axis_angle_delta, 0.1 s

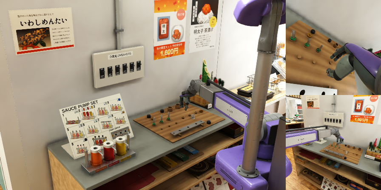R 775 -2 136, 0 0 -100, 100 2 0, 35, tips 15 22 122, 24 72 123, 6 73 123, -9 32 78, -18 32 70. Base. Camera -790 948 925, 86 -35 -36, -38 -92 0

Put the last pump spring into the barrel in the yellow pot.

position: 2.1 -5.3 -1.4; rotation: -0.01 0.01 -1.00 4.5; gripper: 3.5; thumb: 0.0 0.0 0.0; index: 0.0 0.1 0.0; middle: 0.0 0.0 0.0; ring: 0.0 0.0 -0.1; little: 0.1 0.0 0.0
